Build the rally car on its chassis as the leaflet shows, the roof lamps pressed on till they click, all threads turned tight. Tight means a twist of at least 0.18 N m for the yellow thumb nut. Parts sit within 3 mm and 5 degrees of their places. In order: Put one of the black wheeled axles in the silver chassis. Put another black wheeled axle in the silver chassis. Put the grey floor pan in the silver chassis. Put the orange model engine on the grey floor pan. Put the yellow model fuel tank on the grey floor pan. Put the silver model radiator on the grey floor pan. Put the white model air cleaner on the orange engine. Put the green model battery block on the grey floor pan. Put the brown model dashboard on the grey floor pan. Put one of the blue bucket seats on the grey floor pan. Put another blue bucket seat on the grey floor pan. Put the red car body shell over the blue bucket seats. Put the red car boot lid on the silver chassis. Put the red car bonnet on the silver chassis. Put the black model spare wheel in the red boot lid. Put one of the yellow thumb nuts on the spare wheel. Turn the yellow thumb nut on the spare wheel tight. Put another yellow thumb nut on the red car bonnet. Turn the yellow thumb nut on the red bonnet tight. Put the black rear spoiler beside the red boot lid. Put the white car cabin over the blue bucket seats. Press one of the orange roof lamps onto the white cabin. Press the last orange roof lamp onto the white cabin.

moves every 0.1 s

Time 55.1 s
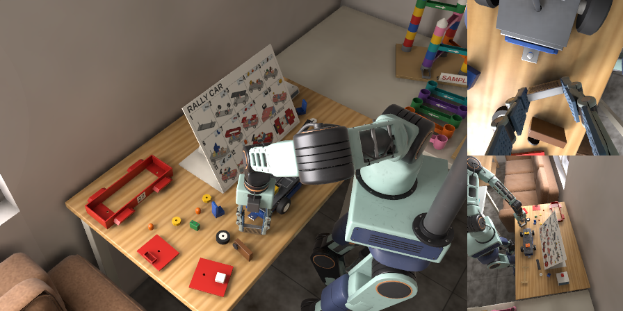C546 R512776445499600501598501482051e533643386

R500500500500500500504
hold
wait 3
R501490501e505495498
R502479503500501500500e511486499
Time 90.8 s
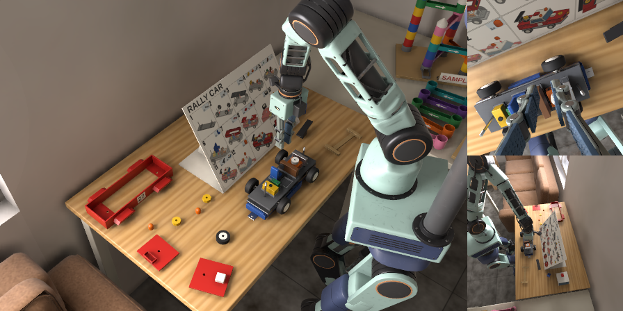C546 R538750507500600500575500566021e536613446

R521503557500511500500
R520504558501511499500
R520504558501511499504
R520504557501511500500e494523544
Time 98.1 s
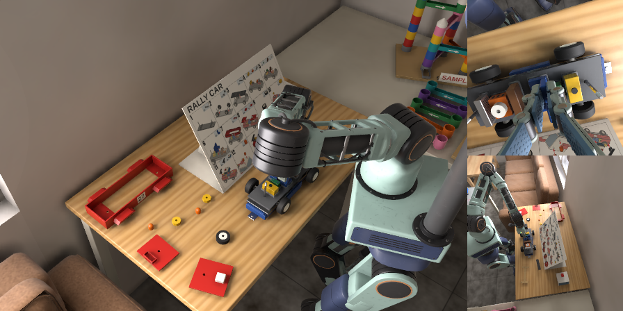C546 R536760479500600501436500423008e517653401

hold
hold
hold
R500500500500500500510
R500500500500500500509
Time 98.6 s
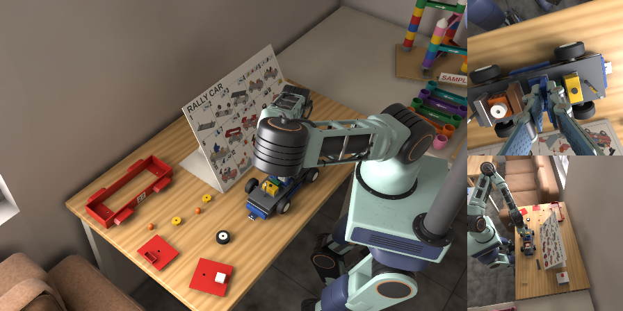C546 R536760479500600501436500423008e517653401

hold
hold
R500495500
R499486500
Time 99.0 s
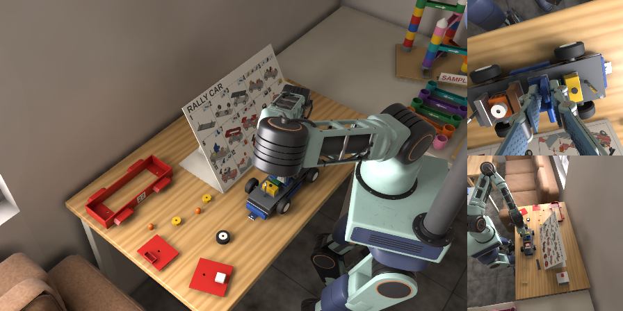C546 R536759479500600501436500423017e517653401

R495479498500498500506e511488490
R488475495500495500500e515489484
R475477489500489500520e519490479
R460483483500483499500e519496478
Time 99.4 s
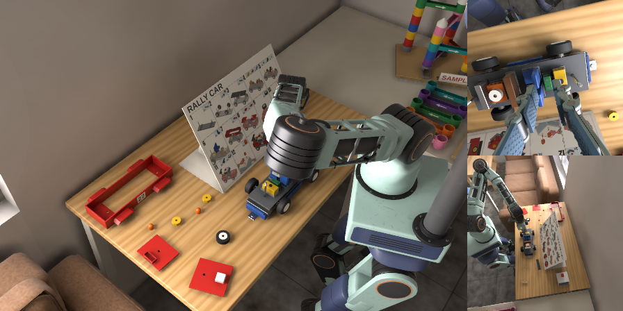C546 R530749476499600501443500418029e524648394

R449492479500480499527e516501479
R445501477500478500500e510505484
R445506479500477501528e503508492
R443509483499477501500e496509499
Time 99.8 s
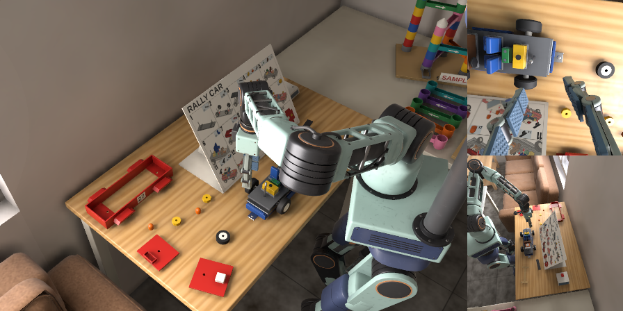C546 R507748468501600501472501404064e528650387

R440510488499477501525e489511506
R440510494500478501500e483512514
R439510499500478501528e480513518
R439509504499477501500e477515524
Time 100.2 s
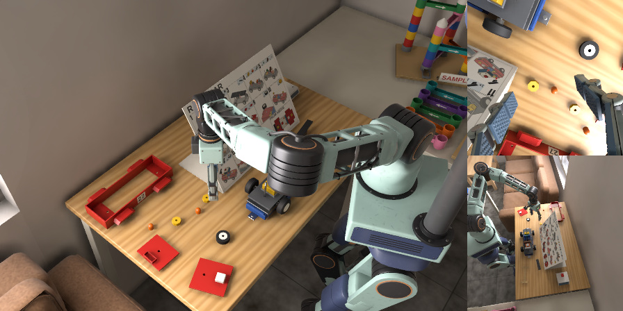C546 R481752465501600502506501400095e522655392

R440509508499477501513e475516529
R440510512499477502500e475517533
R441510515499478502500e475519538
R441509517500478502500e476520543
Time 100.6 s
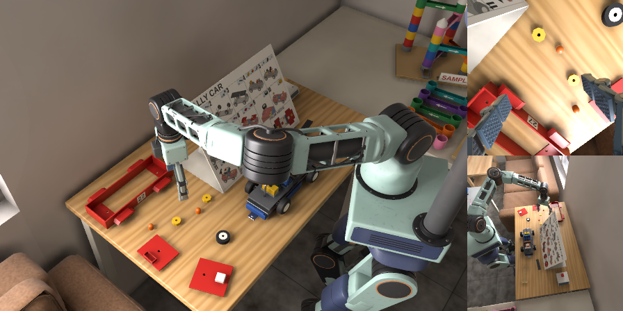C546 R458755469502600501536500407108e511664406

R442509518500478502500e478522547
R446509517500479502500e480523551
R450510516499481502500e484527554
R456512514499483502500
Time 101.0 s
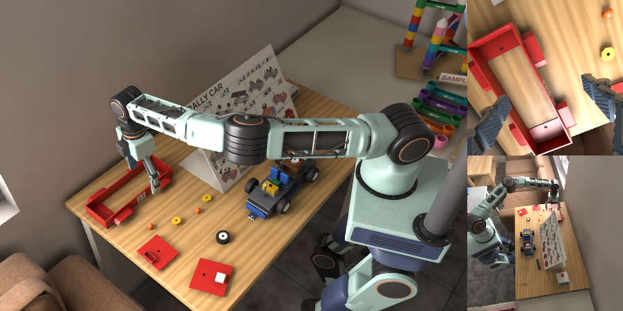C546 R431760477502600502566500425108e503675429

R467513512500487502500
R477512509499492502500
R488510506499496502500
R494506504
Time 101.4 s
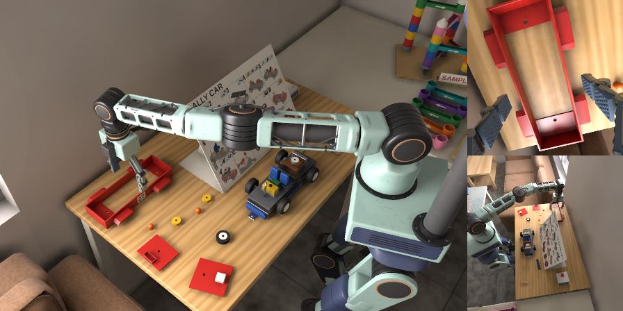C546 R421765480502600501576500435108e502685447

hold
hold
hold
hold
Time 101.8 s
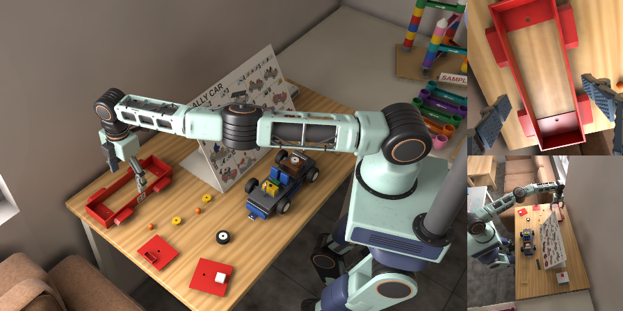C546 R421766481500600501577501436108e502685448

R500508500
R500516500
R500522501
R500523501
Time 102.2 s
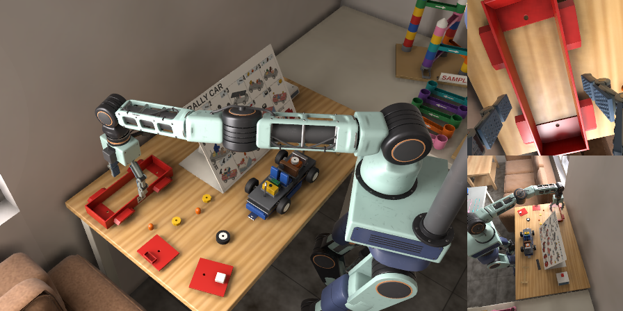C546 R421772481501600501576500436108e502688450

R500517501
R500512500
R499505500
hold
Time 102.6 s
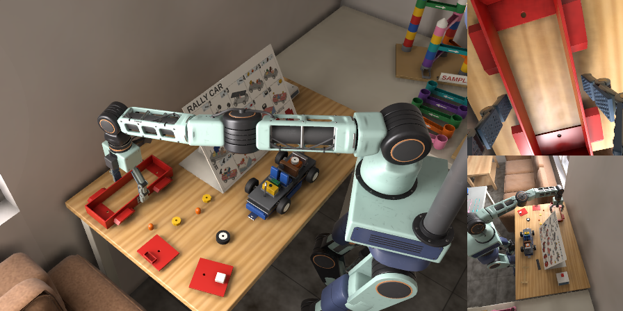C546 R421777481500600501577500436108e502692452

hold
R500500500500500500477
R500500500
hold
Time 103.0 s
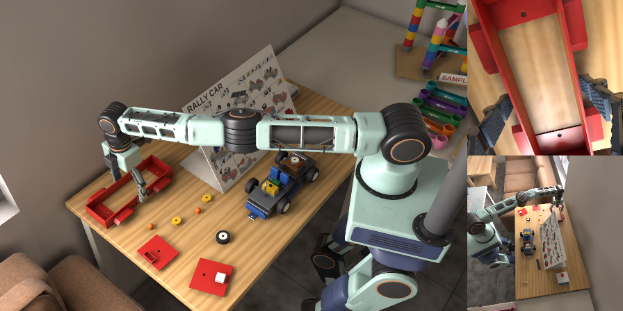C546 R421777481500600501576500436097e502692452

hold
hold
hold
hold
R500500500500500500490
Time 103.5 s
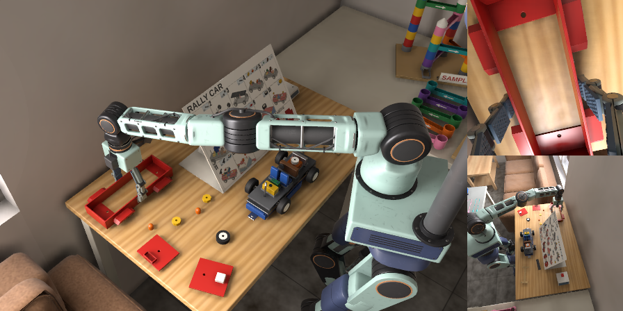C546 R421777481500600501577500436091e502692452

hold
hold
hold
hold
R501492499
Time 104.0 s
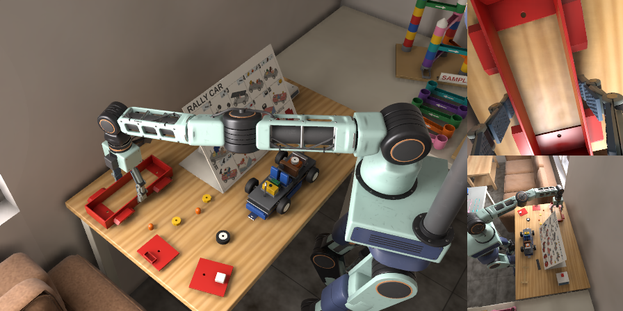C546 R421777481501600501576500436091e502692452

R503483498
R510480492
R519482487
R525483482e504473447
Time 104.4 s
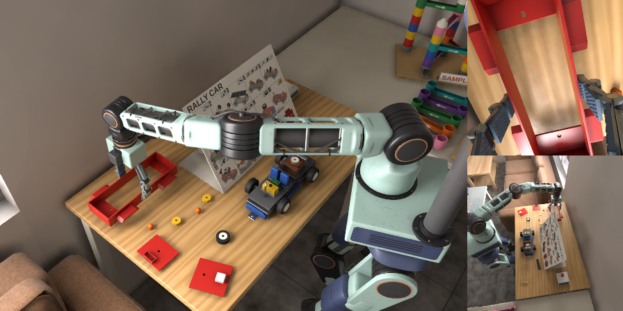C546 R426769477499600501576501436091e502682437

R533482477e509473444
R541481472e515469442
R546481470e521469444
R548482469e524472449
